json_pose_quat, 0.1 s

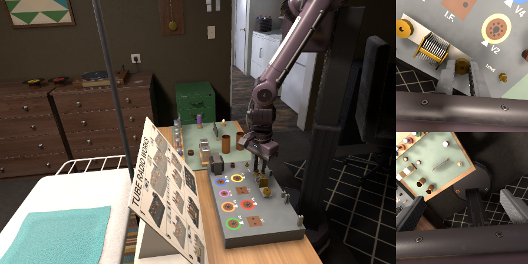R 436 88 574, 0 0 -100, 0 -100 0, 110. L 129 546 83, 0 -1 -100, 85 -53 0, 20. Base. Camera 41 1250 595, 35 -81 -46, -93 -37 -5
{"right": {"position": [0.436, 0.088, 0.574], "rotation": [0.001, 1.000, 0.001, -0.001], "gripper": 0.110}, "left": {"position": [0.129, 0.546, 0.083], "rotation": [0.002, 0.874, 0.485, -0.002], "gripper": 0.020}, "base": [0.000, 0.000, 0.000]}

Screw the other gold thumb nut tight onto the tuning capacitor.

{"left": {"position": [0.129, 0.547, 0.080], "rotation": [0.002, 0.874, 0.486, -0.001], "gripper": 0.000}}
